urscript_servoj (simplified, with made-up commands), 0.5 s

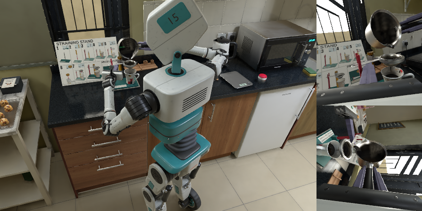R joints 67 70 -61 115 -132 23 -43, 620 -215 1187, 86 48 -16, 22 -7 97, 26. L joints 35 9 -30 86 -126 27 -26, 672 -46 1070, 71 -70 -3, -70 -71 0, 0. Torso joints 397. Base. Camera -581 708 1850, 58 -53 -62, -66 -75 3
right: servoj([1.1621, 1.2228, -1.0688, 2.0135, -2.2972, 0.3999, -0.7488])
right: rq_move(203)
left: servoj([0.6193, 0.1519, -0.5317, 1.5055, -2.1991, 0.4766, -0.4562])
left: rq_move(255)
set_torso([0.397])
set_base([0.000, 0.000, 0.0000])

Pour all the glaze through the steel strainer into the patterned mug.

right: servoj([1.1530, 1.2211, -1.0615, 2.0134, -2.3129, 0.3924, -0.7351])
right: rq_move(253)
left: servoj([0.6204, 0.1677, -0.5533, 1.4892, -2.1280, 0.4204, -0.5090])
set_base([0.000, 0.000, 0.0002])
